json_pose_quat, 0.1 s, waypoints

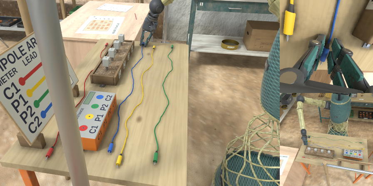R 838 -325 22, 30 5 -95, 94 17 30, 17. Camera 435 1025 606, 25 -79 -56, -95 -30 0
{"arm": {"position": [0.838, -0.325, 0.022], "rotation": [0.098, 0.633, 0.759, 0.118], "gripper": 0.017}}

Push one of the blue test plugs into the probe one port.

{"arm": {"position": [0.838, -0.325, 0.021], "rotation": [0.097, 0.634, 0.759, 0.116], "gripper": 0.000}}
